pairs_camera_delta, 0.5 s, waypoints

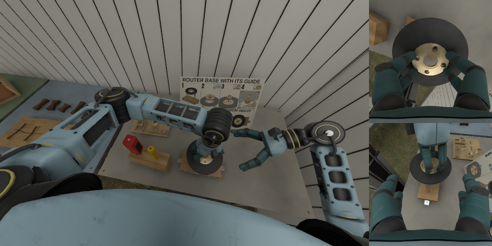R 203 95 450, -82 31 48, 0 -84 54, 112, tips 19 -66 131, 19 66 131, -19 66 131, -19 -66 131. L 83 124 497, 0 54 84, 97 -21 13, 52, tips 19 34 131, 19 -33 131, -19 -33 131, -19 34 131. Base. Head 10 57. Camera 652, 0 -54 -84

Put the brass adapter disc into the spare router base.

R: position x=+0 y=+0 z=+0 rotation rx=+0.0 ry=+0.1 rz=+0.0 index index_x=+0 index_y=+0 index_z=+0 | L: position x=+0 y=-3 z=-6 rotation rx=+0.0 ry=-0.1 rz=+0.1 grip=+5 thumb thumb_x=+0 thumb_y=+2 thumb_z=+0 index index_x=+0 index_y=-3 index_z=+0 middle middle_x=+0 middle_y=-3 middle_z=+0 ring ring_x=+0 ring_y=+3 ring_z=+0 | base forward=+0 left=+0 turn_left=+0.0 | head pan=-0.1 tilt=-0.1
